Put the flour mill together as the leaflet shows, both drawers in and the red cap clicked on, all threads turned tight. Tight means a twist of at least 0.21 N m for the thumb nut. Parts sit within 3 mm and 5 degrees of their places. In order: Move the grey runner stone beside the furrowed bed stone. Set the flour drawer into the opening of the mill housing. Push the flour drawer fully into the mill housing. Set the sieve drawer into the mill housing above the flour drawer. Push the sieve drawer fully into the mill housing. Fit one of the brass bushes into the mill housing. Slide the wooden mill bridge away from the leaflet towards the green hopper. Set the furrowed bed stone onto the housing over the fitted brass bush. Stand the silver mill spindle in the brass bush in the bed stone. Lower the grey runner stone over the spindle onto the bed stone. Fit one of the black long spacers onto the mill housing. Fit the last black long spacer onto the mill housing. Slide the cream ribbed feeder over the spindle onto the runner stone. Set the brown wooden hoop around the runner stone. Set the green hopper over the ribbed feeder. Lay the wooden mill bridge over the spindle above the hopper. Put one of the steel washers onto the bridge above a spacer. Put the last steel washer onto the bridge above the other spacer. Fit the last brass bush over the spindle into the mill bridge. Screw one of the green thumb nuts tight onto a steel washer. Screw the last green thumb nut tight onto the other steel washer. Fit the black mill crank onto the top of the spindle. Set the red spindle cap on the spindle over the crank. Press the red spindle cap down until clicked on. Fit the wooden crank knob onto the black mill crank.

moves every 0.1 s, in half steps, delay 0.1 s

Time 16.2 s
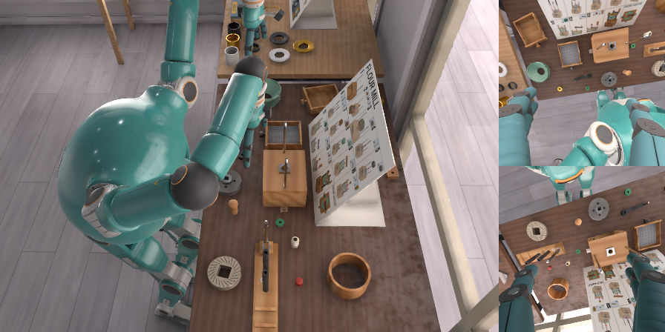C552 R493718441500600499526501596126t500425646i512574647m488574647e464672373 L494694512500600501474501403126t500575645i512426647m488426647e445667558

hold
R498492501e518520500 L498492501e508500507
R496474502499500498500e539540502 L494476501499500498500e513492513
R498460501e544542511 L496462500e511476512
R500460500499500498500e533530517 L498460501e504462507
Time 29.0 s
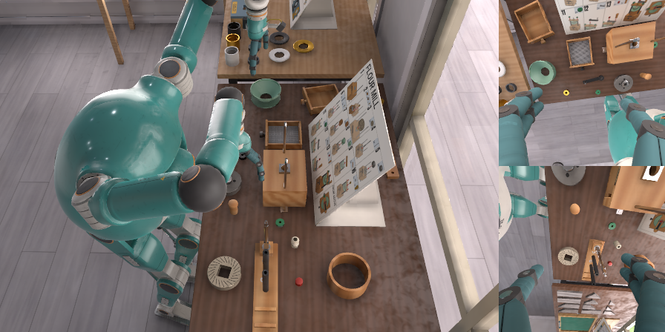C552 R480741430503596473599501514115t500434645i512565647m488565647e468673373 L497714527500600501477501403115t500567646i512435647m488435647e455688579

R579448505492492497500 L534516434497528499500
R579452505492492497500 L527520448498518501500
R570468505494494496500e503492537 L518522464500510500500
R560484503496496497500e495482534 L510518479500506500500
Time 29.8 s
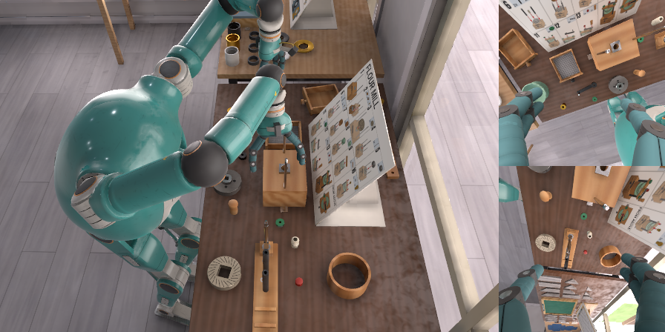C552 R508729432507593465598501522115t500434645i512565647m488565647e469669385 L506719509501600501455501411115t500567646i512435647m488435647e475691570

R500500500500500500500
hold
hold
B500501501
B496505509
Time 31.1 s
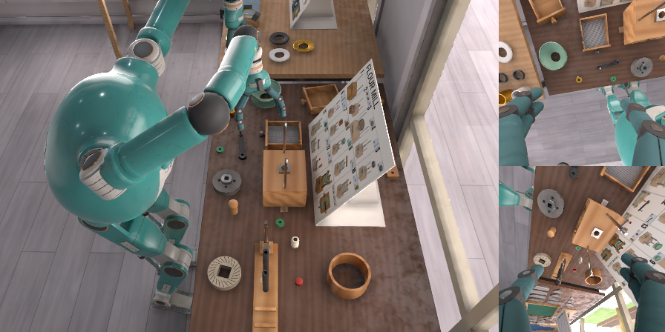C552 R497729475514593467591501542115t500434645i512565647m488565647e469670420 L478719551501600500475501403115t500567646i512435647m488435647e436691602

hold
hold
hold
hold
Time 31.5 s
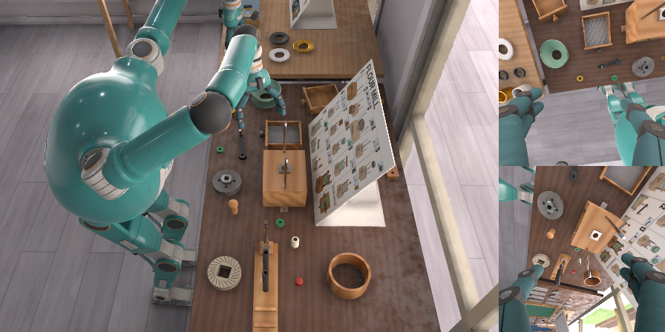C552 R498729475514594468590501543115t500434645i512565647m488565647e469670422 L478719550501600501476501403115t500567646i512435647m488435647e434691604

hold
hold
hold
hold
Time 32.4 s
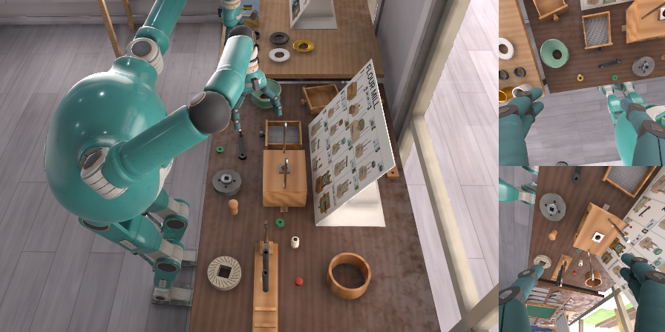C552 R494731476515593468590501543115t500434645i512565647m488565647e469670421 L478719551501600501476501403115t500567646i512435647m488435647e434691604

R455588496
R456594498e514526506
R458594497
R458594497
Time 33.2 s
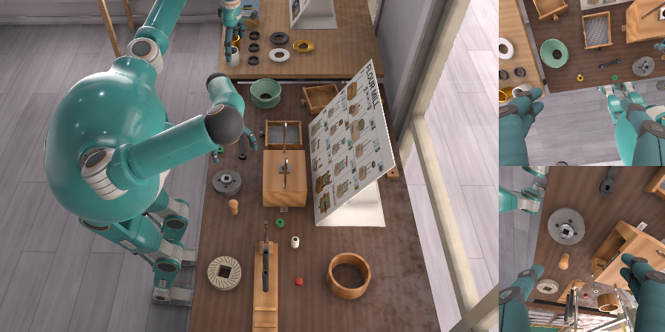C552 R475770475515593468590500543115t500434645i512565647m488565647e476684425 L478719551501600501476501403115t500567646i512435647m488435647e434691604

R463582498e510546529
R470568499e507540523
R480550497e505532518
R488530499500502500500e502518513
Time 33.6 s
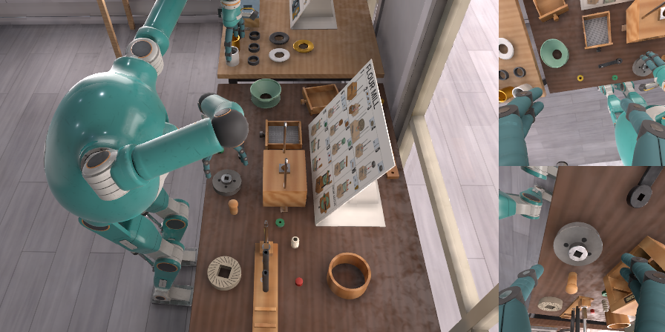C552 R467788474515594468590500543115t500434645i512565647m488565647e478694432 L478719551501600501476501403115t500567646i512435647m488435647e434691604

R493516499
hold
hold
hold
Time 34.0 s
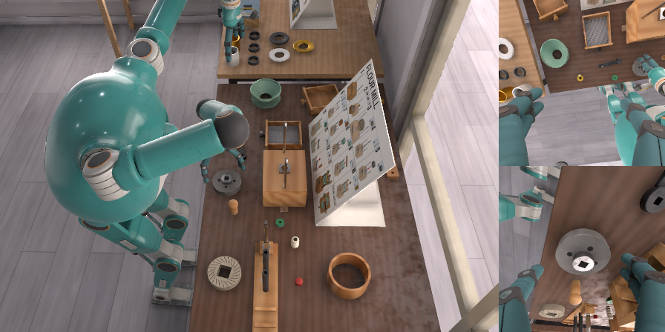C552 R465792474515594468590500543115t500434645i512565647m488565647e479696433 L478719551501600501476501403115t500567646i512435647m488435647e434691604

R504514498500498500500
R505530497500496500500
R506536495
R506534490
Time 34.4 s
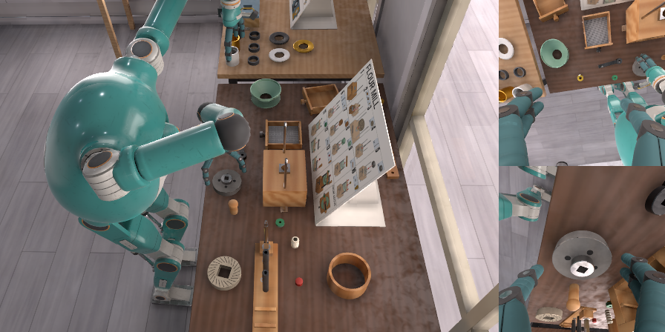C552 R466796474515594468590501544115t500434645i512565647m488565647e479698433 L478719551501600501476501403115t500567646i512435647m488435647e434691604

R504528491
R504518494
R503510496
hold
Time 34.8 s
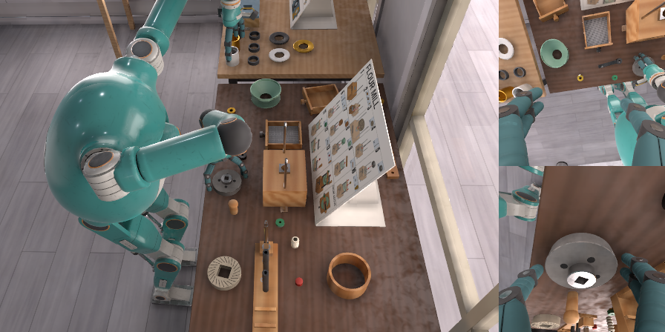C552 R467801472515594468590500544115t500434645i512565647m488565647e480703433 L478719551501600501476501403115t500567646i512435647m488435647e434691604

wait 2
Rt500510500i500492500m500493500
Rt500514500i500489500m500489500
Ri500489500m500489500
Rt500501501i500488500m500489500
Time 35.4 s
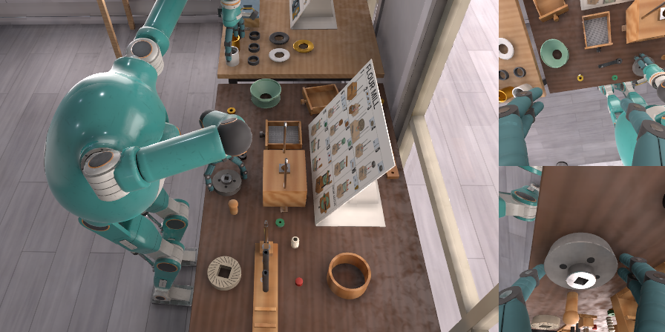C552 R467801472515594468590500544102t500441645i512561647m488560647e480703433 L478719551501600501476501403115t500567646i512435647m488435647e434691604

R500500500i500497501m500498500
Rt500512502i500491502m500490501
Rt500526500i500483501m500483501
Rt500528499i500480501m500480501
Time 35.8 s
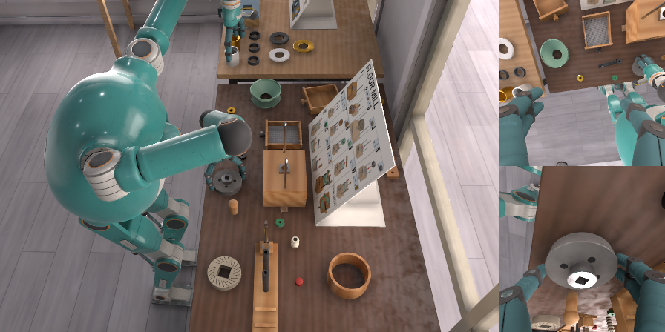C552 R467801472516594468590500544096t500442646i512555647m488555647e480703433 L478719551501600501476501403115t500567646i512435647m488435647e434691604

Rt500529498i500475499m500475499
Rt500530497m500474499
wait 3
R500484500
R499464498
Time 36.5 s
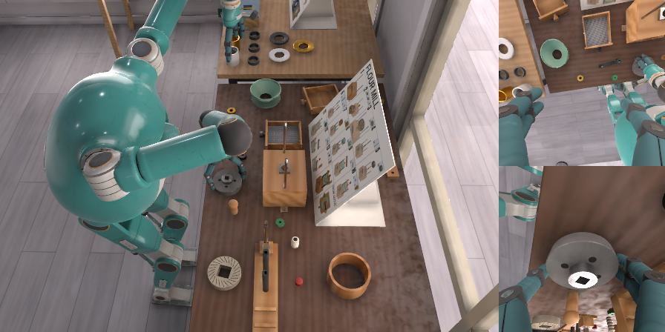C552 R467801472516594469590500544092t500445646i512555647m488554647e480703433 L478719551501600501476501403115t500567646i512435647m488435647e434691604

R500436491500502500500e494450479
R498416483500504500500e493438463
R499412462500506500500e490432445
R496424439500508500500e490440427
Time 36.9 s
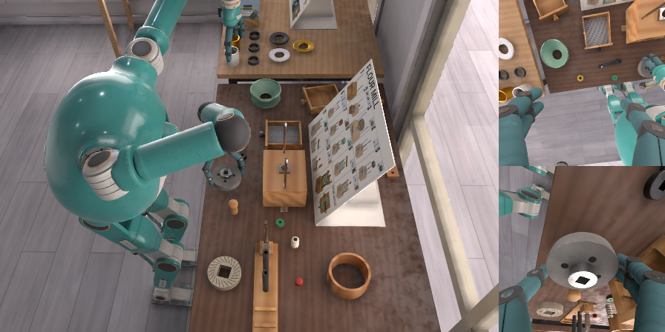C552 R467789470515594468590500543092t500445646i512555647m488554647e479693428 L478719551501600501476501403115t500567646i512435647m488435647e434691604

R497440423500508500500e488450414
R495462411499508503500e486464406
R498476403500510500500
R497494401500510500500
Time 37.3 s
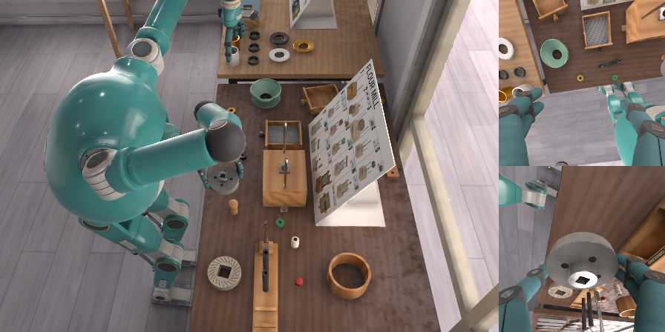C552 R467776454513594468593500538092t500445646i512555647m488554647e476683410 L478719551501600501476501403115t500567646i512435647m488435647e434691604

R497512401498508501500
R497528405498508501500
R497550419500508500500
R500564437500508500500e496538457
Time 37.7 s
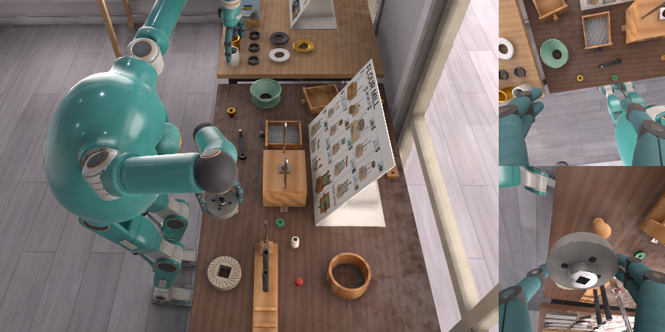C552 R466779432511594467595500531092t500445646i512555647m488554647e472684388 L478719551501600501476501403115t500567646i512435647m488435647e434691604

R499570458498506501500
R501564479499504498500
R500550491
R500530496500502500500
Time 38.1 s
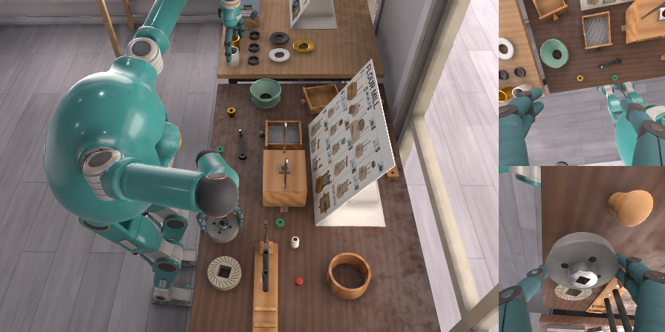C552 R466792422509594467596500527092t500445646i512555647m488554647e473694382 L478719551501600501476501403115t500567646i512435647m488435647e434691604

R498514501
hold
hold
R500496500
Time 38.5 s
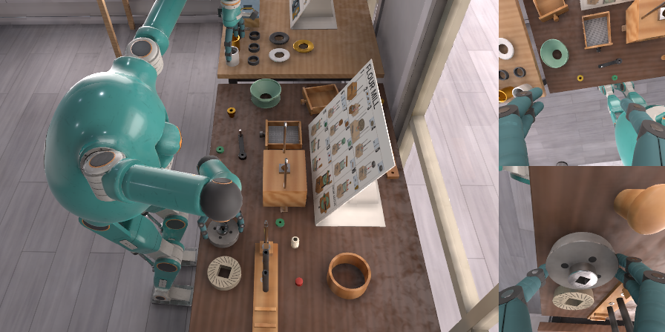C552 R466798421509594467596500526092t500445646i512555647m488554647e474697383 L478719551501600501476501403115t500567646i512435647m488435647e434691604

hold
hold
R499504498497500499500
R497512499
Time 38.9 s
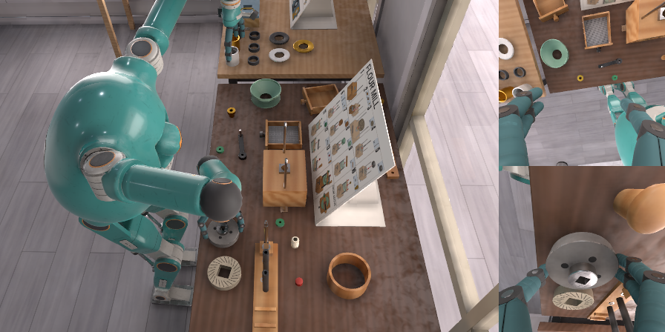C552 R466798421509594466596500526092t500445646i512555647m488554647e474697383 L478719551501600501476501403115t500567646i512435647m488435647e434691604

R497512499497500499500
R500508500
hold
hold
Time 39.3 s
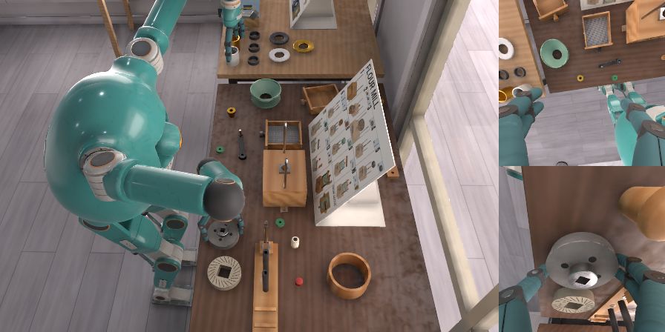C552 R466801421510593465596500526092t500445646i512555647m488554647e476700384 L478719551501600501476501403115t500567646i512435647m488435647e434691604

hold
R499500498t500515500i500488500m500487500
Rt500501500i500500501m500500501
Rt500499500i500502500m500502500
R498500501t500498500i500503500m500503500
Rt500497500i500503500m500503500
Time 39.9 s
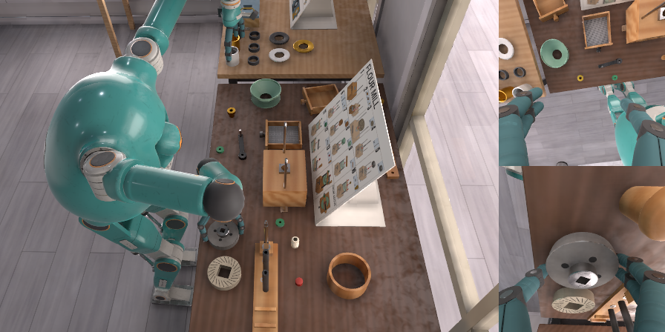C552 R465801421510593465596500526097t500443646i512557647m488557647e476700384 L478719551501600501476501403115t500567646i512435647m488435647e434691604

Rt500493500i500506500m500506500
Ri500504500
Rt500496500i500502500m500502500
hold
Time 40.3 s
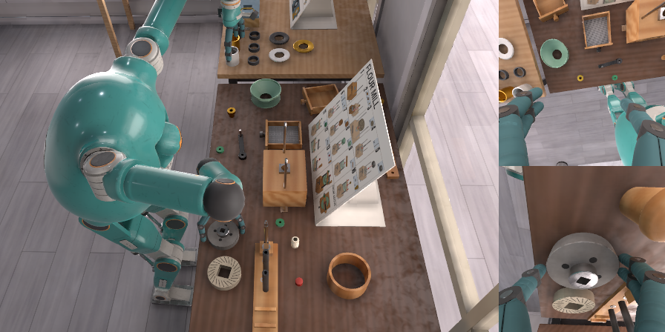C552 R465801421510593465596500526108t500437646i512562647m488562647e476700384 L478719551501600501476501403115t500567646i512435647m488435647e434691604

hold
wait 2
R499478507 L518498504500494500500t500504500i500496500m500496500
R497454515 L537500511500484500500t500507500i500491500m500491500
R497434520t500501499m500500499e489446510 L550516515500468500500t500508500
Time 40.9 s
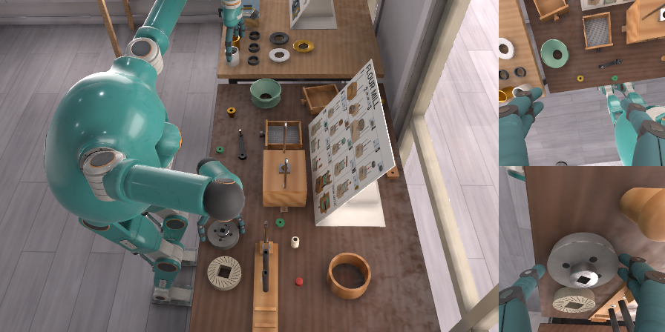C552 R465799421510593465596500526108t500436646i512562647m488562647e475699384 L479719551501600501477501403117t500568646i512434646m488434646e435691603

R498418519501504502500 L558532518500452500500i500496500m500496500
R508406503505514502500 L557540516500442500500
R520398486510526502500 L552542514500434500500
R524396477514536502500 L548542511499430498500
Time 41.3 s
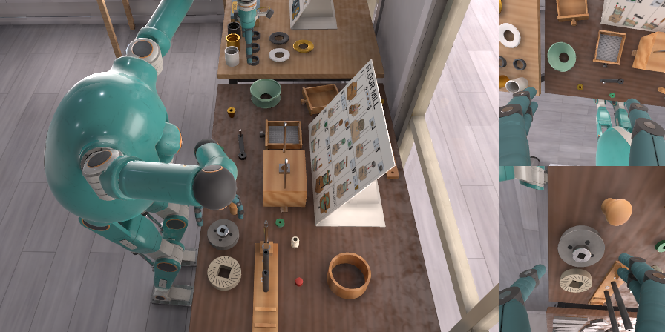C552 R466782424508594466598500522107t500437645i512562647m488561646e470686382 L491725555500600501510501401126t500576646i512426646m488426646e440693602

R524396477519544502500 L544540511501430497500
R524396477519546502500e417464430 L539540511500432500500
R526396476518548500500 L539540511500430500500
R524396477518548495500 L540540513500430500500
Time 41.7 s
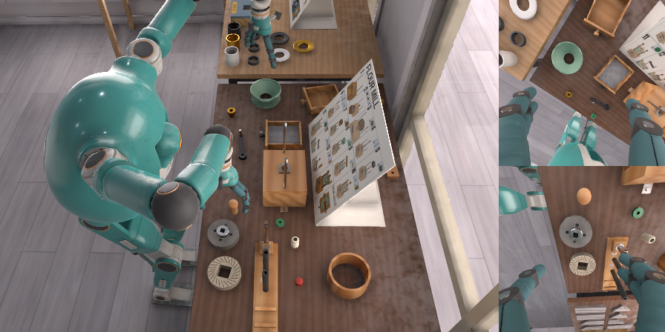C552 R471759419498598478600500491107t500437645i512562647m488562646e452676364 L501734557500600500559500419126t500576646i512426646m488426646e444697601

R524396477518546495500 L541542511500432500500
R525398474517546494500 L539540511500432500500e517508494
R525404474514544493500 L539540511499432498500e517506494
R524414477511534495500 L539540511501430497500
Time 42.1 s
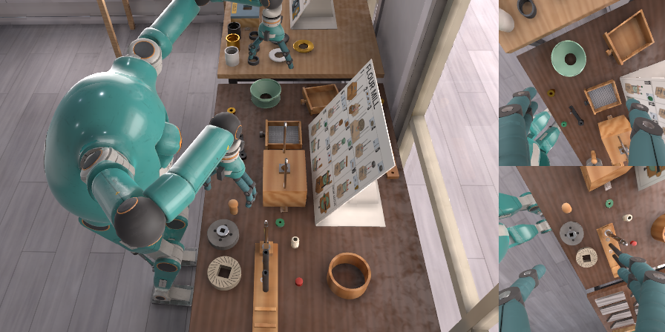C552 R476736414497600493590500456107t500437645i512562647m488562646e438673355 L509743560499600500592501460126t500576646i512426646m488426646e448699599

R520432478507524496500 L539544510500430500500
R520452481504516496500 L541540511500430500500
R518476482501510497500 L539544511500430500500
R511490490 L539542511500430500500
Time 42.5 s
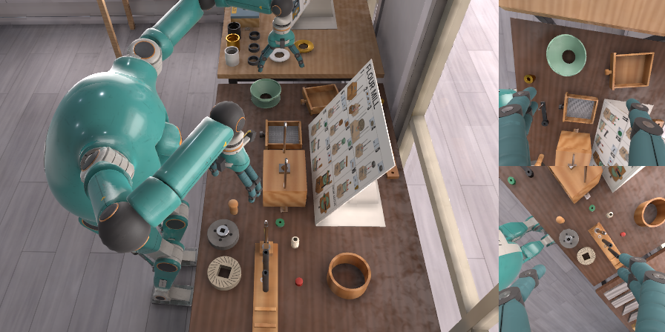C552 R481721410500600500579500439107t500437645i512562647m488562646e433673352 L518752562500600500599500512126t500576646i512426646m488426646e452703597

L539542511499432498500
R500500500 L539542511499432498500
L538542512500430500500
L539542511500430500500
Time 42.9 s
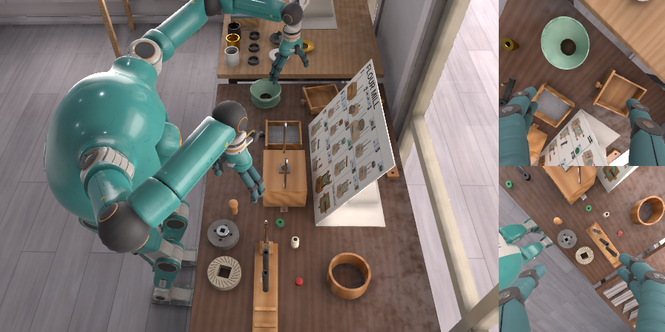C552 R482719408500600500578500437107t500437645i512562647m488562646e433673352 L527761565500600500580500560126t500576646i512426646m488426646e458707594

L541542511500430500500
L541544511500430500500
L545546513500432500500e530520471
Re496494502 L550550515501434497500e534520465
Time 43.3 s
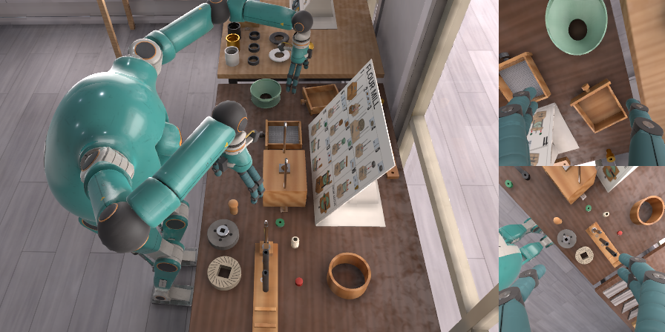C552 R482719408500600500578500437107t500437645i512562647m488562646e433673352 L536771567500600500538500592126t500576646i512426646m488426646e464712589

L552552514501436497500
L549548513500446500500
L539546511500462500500
L531534509501478497500
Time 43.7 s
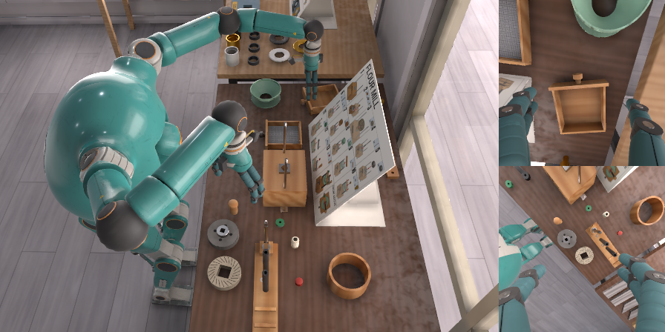C552 R482719408500600500578500438107t500437645i512562647m488562646e432672352 L546782570500600500493500600126t500576646i512426646m488426646e472718580

L520524508
L511512504
L503506501500500500500
L500500500
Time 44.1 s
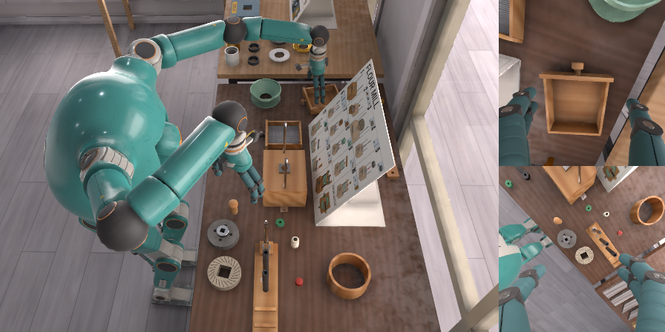C552 R482719408500600500578500438107t500437645i512562647m488562646e432672352 L551787571501600500483500599126t500576646i512426646m488426646e476722573

L500500500
hold
L501502497
L499514489
L498530483501502502500
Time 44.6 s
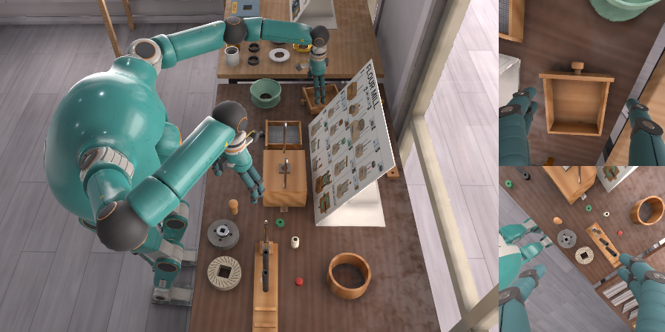C552 R482719408500600500578500438107t500437645i512562647m488562646e432672352 L551787571501600500483500598126t500576646i512426646m488426646e476722573

L500542487
L502542495
L500534500
L500524500
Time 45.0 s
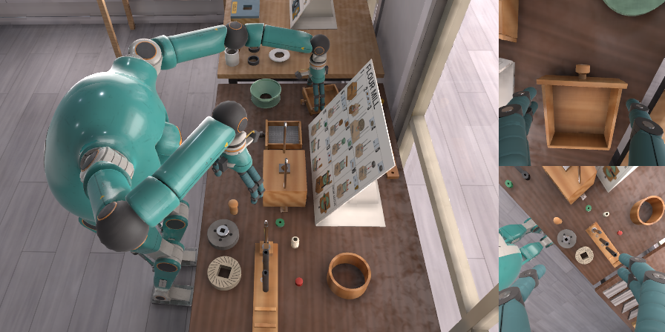C552 R482719408500600500578500438107t500437645i512562647m488562646e432672352 L551795569500600500483500599126t500576646i512426646m488426646e477726571

L500512500
hold
hold
hold
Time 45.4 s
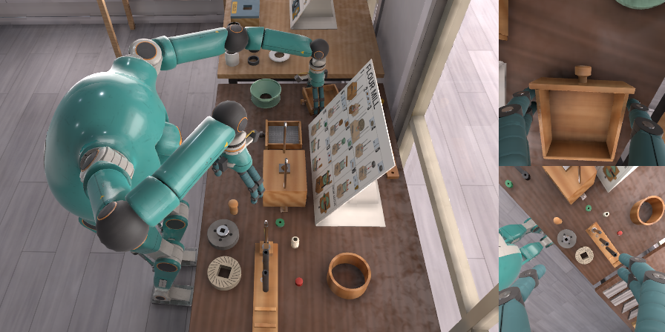C552 R482719408500600500578500438107t500437645i512562647m488562646e432672352 L551799569500600500484500599126t500576646i512426646m488426646e477727570

Lt500491500i500509500m500509500
Lt500490501i500504501m500504501
Lt500488503i500509503m500509503
Lt500499499i500504500m500504500
Lt500505498i500503499m500503499
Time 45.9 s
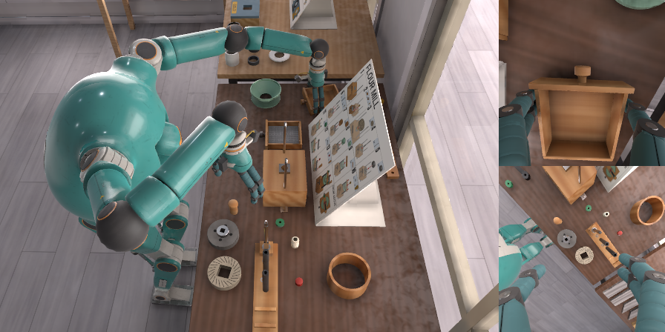C552 R482719408500600500578500438107t500437645i512562647m488562646e432672352 L551799569500600500484500599117t500566647i512432648m488432648e477727570

Lt500493501i500504501m500504501
Lt500478504i500511503m500511503
Lt500468504i500521504m500521504
Lt500472503i500523504m500523504
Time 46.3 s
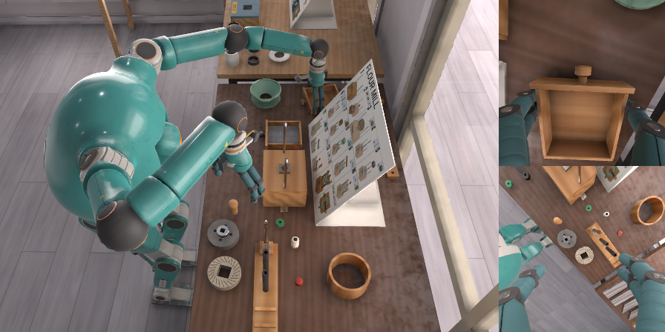C552 R482719408500600500578500438107t500437645i512562647m488562646e432672352 L551799569500600501483499599114t500565647i512434648m488434648e477727570

Lt500471501i500526503m500526503
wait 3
L497484499
L491464496
L474440489500502500500
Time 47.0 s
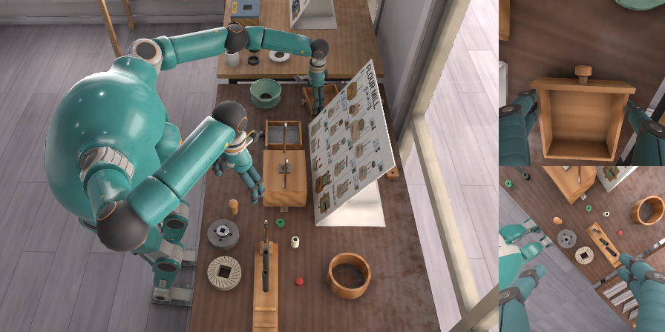C552 R482719408500600500578500438107t500437645i512562647m488562646e432672352 L551798568500600500484500599113t500565646i512435648m488435648e477727571

L453428479500504500500t500472502i500523502m500523502
L440420474500506500500
R500500500 L436418472498506501500
L436416472498508501500t500473503i500521503m500521503
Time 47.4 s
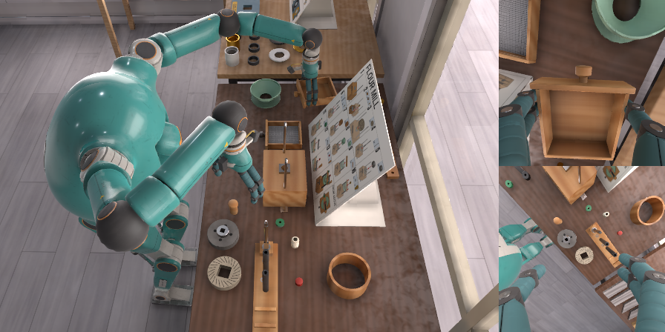C552 R482719408500600500578500438107t500437645i512562647m488562646e432672352 L542783565500600501486499599113t500565646i512436648m488436648e469718583

L438416471498508501500t500474503
L438416471498508501500i500520503m500520503
L438414471498508501500t500475503
L437414473499508503500
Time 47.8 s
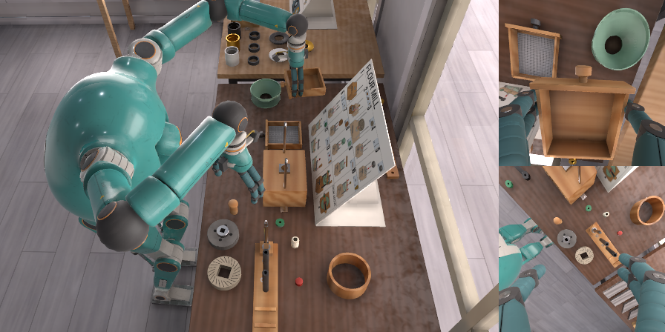C552 R482719408500600500578500438107t500437645i512562647m488562646e432672352 L529765559501600500492500600113t500565646i512435648m488435648e461708592

L439414473499508503500
L438414471499508503500
L435416470500508500500
L433416469500508500500
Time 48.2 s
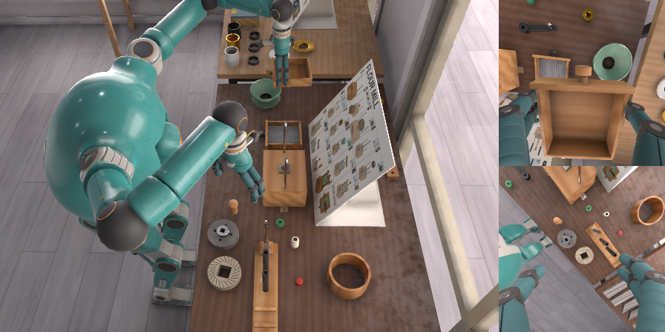C552 R482719408500600500578500438107t500437645i512562647m488562646e432672352 L515747553500600500498500600113t500565646i512435648m488435648e454701595

L433422469499508503500
L435436470499506503500
L442452473e483474502
L453472479498502501500
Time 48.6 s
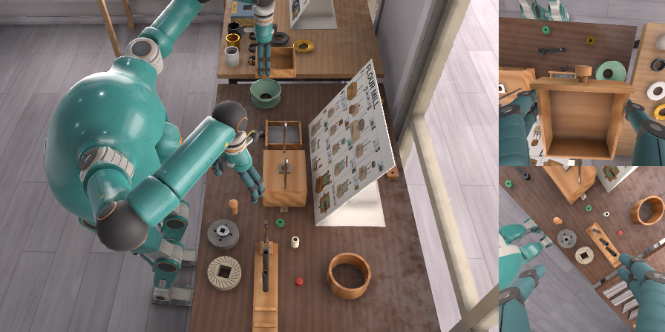C552 R482719408500600500578500438107t500437645i512562647m488562646e432672352 L501731546501600500503500600113t500565646i512435648m488435648e450695597

L468490485
L485498492
hold
hold
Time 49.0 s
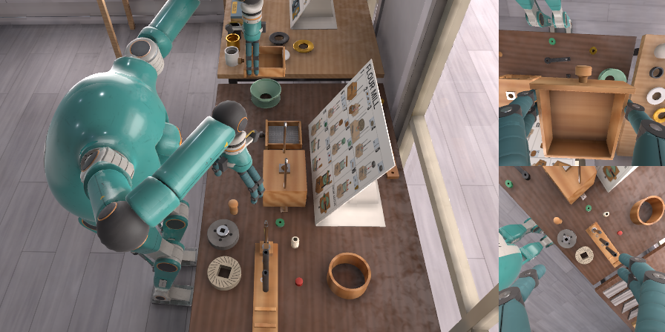C552 R482719408500600500578500438107t500437645i512562647m488562646e433672352 L493727543501600500504500600113t500565646i512435648m488435648e447692598

hold
hold
B499498500
L500500500 B498494500
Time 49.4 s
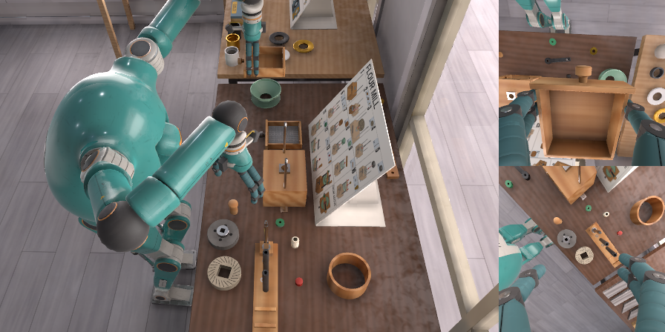C552 R482719408500600500578500438107t500437645i512562647m488562646e433672352 L493727543500600500504500600113t500565646i512435648m488435648e447692598

B497489500
B496485500
B495481500
B494477500
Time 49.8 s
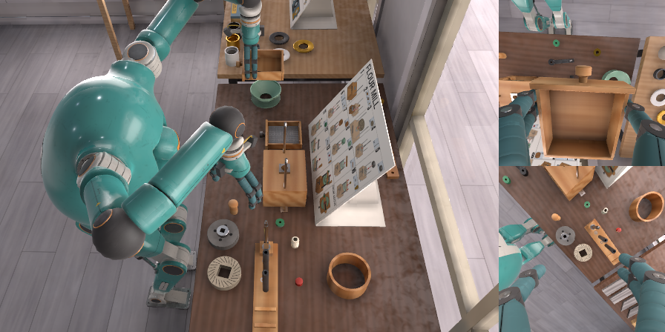C552 R480719403500600500578500438107t500437645i512562647m488562646e431672348 L492727538500600500504500600113t500565646i512435648m488435648e446692593

B493474501
B492471501
B491469500
B490467500
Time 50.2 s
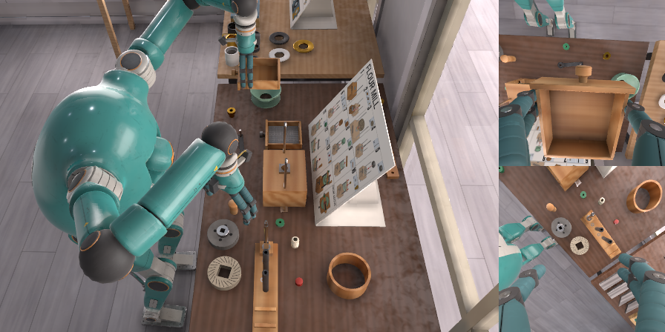C552 R477719392500600500578500438107t500437645i512562647m488562646e428672337 L488727526500600500504500600113t500565646i512435648m488435648e442692583

B490465501
B490463501
B489463500
B489462500
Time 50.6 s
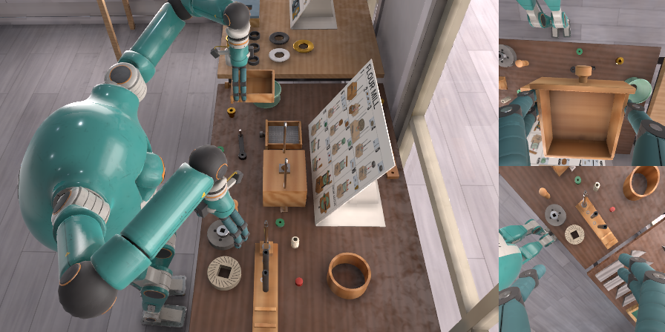C552 R472719376500600500578500438107t500437645i512562647m488562646e423672322 L483727511500600500504500600113t500565646i512435648m488435648e437692568

B489462500
B490463501
B490465501
B491467501
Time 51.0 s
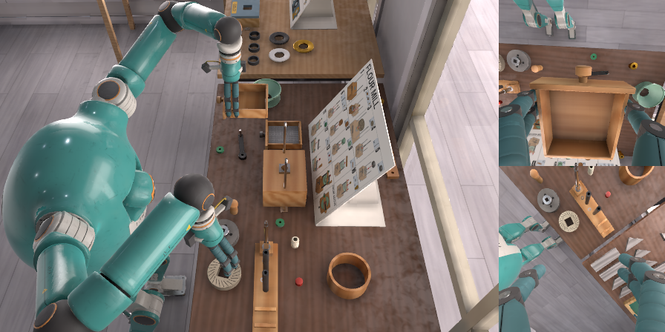C552 R467719360500600500578500438107t500437645i512562647m488562646e418672306 L477727495500600500504500600113t500565646i512435648m488435648e432692551

B491469500
B492471500
B492474500
B493477500
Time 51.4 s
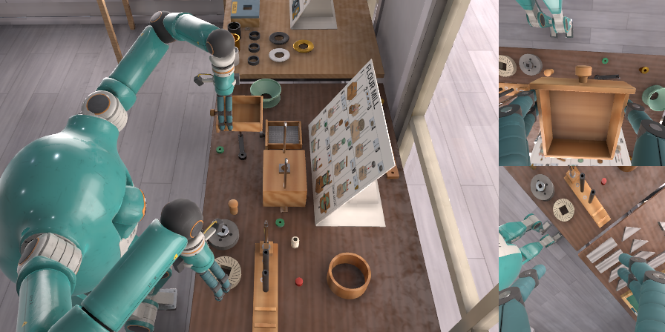C552 R462719347500600500578500438107t500437645i512562647m488562646e414672292 L473727481500600500504500600113t500565646i512435648m488435648e427692538

B495481500
B496485501
B497489501
B498494500
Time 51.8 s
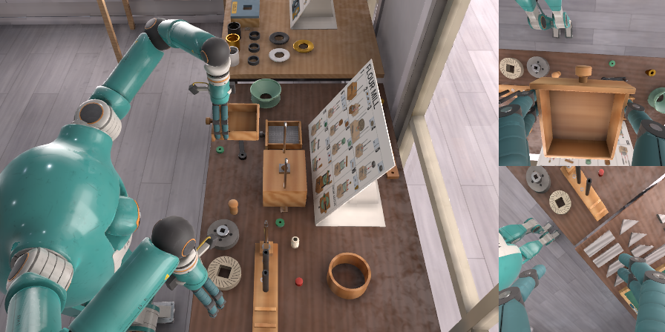C552 R460719339500600500579500438107t500437645i512562647m488562646e411672284 L470727474500600500503500600113t500565646i512435648m488435648e424692529

hold
hold
hold
hold
